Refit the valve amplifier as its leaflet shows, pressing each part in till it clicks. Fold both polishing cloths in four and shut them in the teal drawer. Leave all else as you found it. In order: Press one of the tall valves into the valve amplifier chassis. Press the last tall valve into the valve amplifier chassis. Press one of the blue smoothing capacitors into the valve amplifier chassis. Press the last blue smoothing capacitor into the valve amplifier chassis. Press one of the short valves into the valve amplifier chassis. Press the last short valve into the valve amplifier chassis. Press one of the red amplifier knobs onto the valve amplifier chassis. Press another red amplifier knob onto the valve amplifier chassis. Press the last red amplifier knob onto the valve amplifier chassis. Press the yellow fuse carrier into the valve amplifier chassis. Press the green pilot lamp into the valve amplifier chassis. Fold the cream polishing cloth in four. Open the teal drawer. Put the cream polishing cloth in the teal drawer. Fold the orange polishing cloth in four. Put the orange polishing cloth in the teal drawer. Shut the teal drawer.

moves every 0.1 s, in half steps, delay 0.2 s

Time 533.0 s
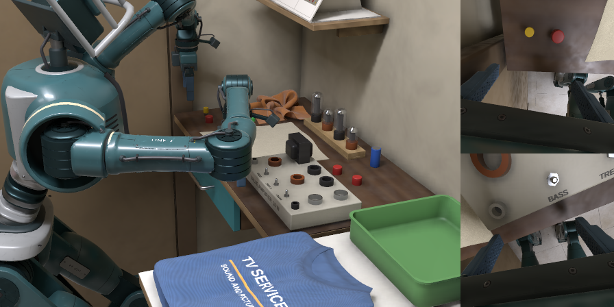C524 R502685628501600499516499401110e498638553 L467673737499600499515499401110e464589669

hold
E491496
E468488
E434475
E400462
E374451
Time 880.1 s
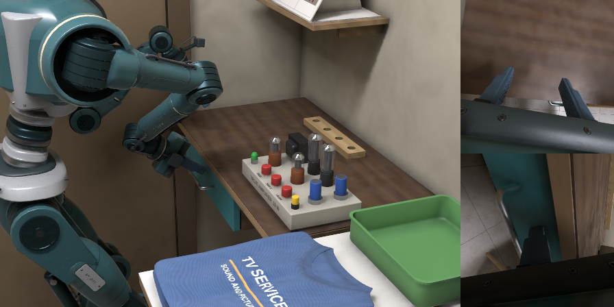C524 R478706681578557527554418519000e482628630 L479669716551585513525500403070e397674700

R465480477489500533500
R468482477489500533513
R472482476490502532500
R478482474493506532509
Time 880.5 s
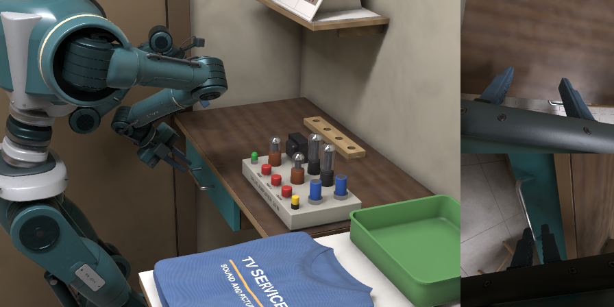C524 R468701676566571523567430523015e486624627 L479669716551585513525500403070e396674700

R488482471497512531500e535494452
R500484469502518530508
R503486466503520529500
R503484466505520527509
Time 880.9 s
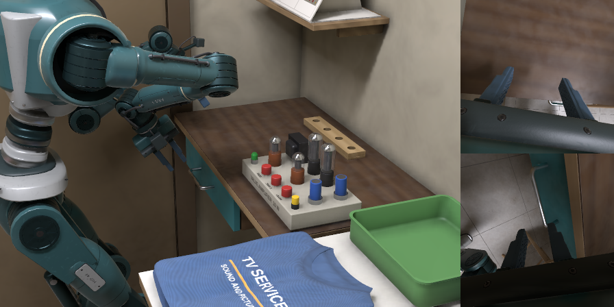C524 R463697670549586517582448523031e492621620 L479669716551585513525500403070e396674700

R503484469503522529500
R503484469503522529509
R504484468503520529500
R504484468505520527509
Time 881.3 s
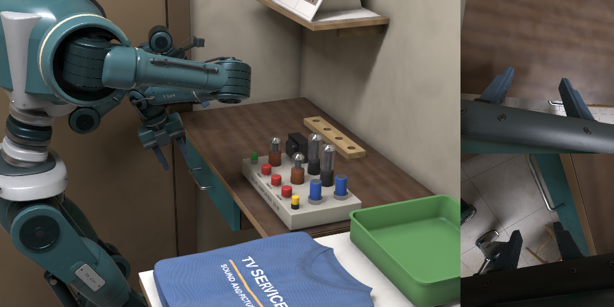C524 R464694663532594513594467509048e499620607 L479669716551585513525500403070e396674700

R503482469505520527500
R501484470503520529504
R502486475502516524500
R501490483501512517500
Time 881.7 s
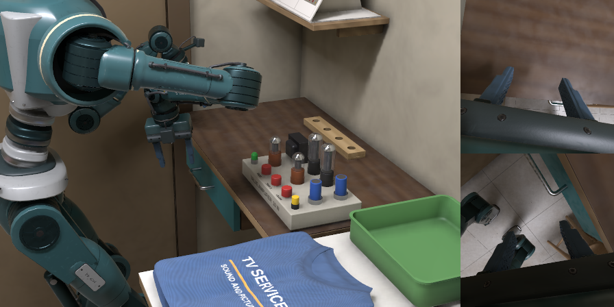C524 R464690656514598513599487494066e504619593 L479669716551585513525500403070e396674700

R501494492
hold
R500500500500500500500
hold
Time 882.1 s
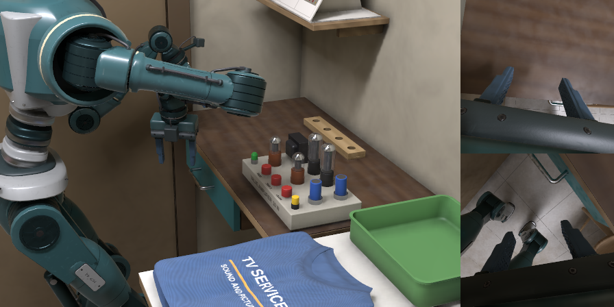C524 R464688652502599514599500485070e505619584 L479669716551585513525500403070e396674700

hold
hold
R500502500
hold
R499502498
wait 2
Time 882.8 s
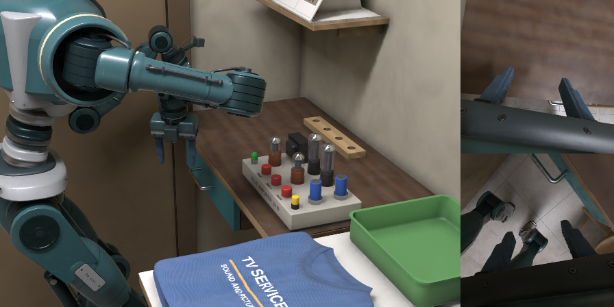C524 R464688652502599514599500485070e505619584 L479669716551585513525500403070e396674700

hold
hold
hold
hold
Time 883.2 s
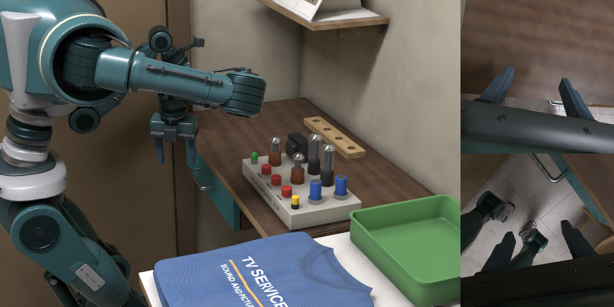C524 R464688652502599514599500485070e505619584 L479669716551585513525500403070e396674700

hold
hold
hold
hold
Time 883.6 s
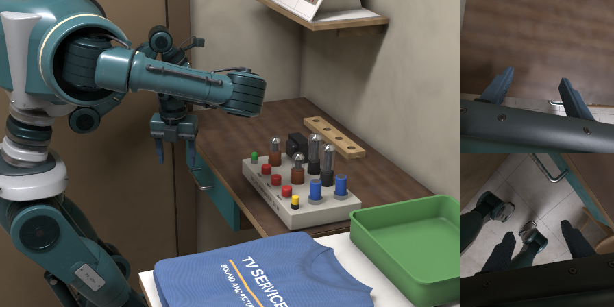C524 R464688652502599514599500485070e505619584 L479669716551585513525500403070e396674700

done
